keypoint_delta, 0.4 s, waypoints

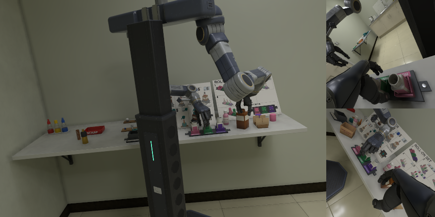R 399 391 1304, 0 100 0, -42 0 91, 49, tips 15 15 124, 24 79 126, 7 79 125, -10 40 66, -22 39 59. L 187 477 1431, 9 98 -15, -35 18 92, 60, tips 15 -9 125, 24 -84 125, 7 -84 125, -10 -40 64, -21 -39 60. Base. Camera 532, -3 24 97, 99 12 0

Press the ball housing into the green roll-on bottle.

R501500501499500499499500499t500500500i500500500m500500500r500500500l500500500 L500518501491500501495498493t500500500i500500500m500500500r499500504l500500500
